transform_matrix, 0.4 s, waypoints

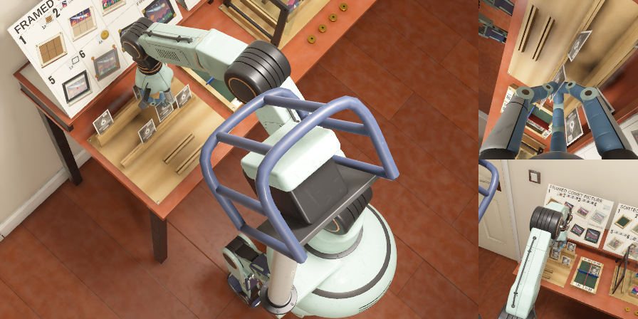R 465 123 111, -23 -4 -97, 96 16 -23, 0, tips 0 -8 146, 6 4 146, -6 4 146. Base. Camera -123 543 1675, 20 -29 -94, -63 -77 10
matrix: -0.165 0.959 -0.229 0.465 0.986 0.161 -0.038 0.123 0.001 -0.232 -0.973 0.111; gripper: 0.000; thumb: 0.000 -0.008 0.146; index: 0.006 0.004 0.146; middle: -0.006 0.004 0.146
base: 0.000 0.000 0.000

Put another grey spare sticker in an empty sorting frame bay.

matrix: -0.165 0.971 -0.171 0.458 0.986 0.163 -0.023 0.050 0.005 -0.173 -0.985 0.123; thumb: 0.000 0.000 0.142; index: -0.004 -0.003 0.139; middle: 0.005 -0.002 0.139
